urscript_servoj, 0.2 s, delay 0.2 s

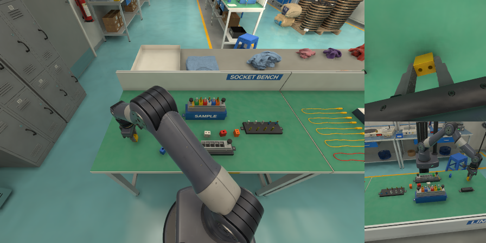R joints -48 60 60 0 59 139, 442 431 33, 0 -1 -100, -100 0 0, 34. Torso joints 494. Base. Head 0 52. Camera 17 155 713, 62 0 -78, 0 -100 0
servoj([-0.8459, 1.0539, 1.0536, -0.0058, 1.0367, 2.4179])
rq_move(177)
set_torso([0.494])
set_base([0.000, 0.000, 0.0000])
set_head([0.0011, 0.9002])

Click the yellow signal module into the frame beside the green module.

servoj([-0.8400, 1.0126, 1.0786, -0.0058, 1.0534, 2.4119])
rq_move(255)
set_base([0.000, 0.000, -0.0001])
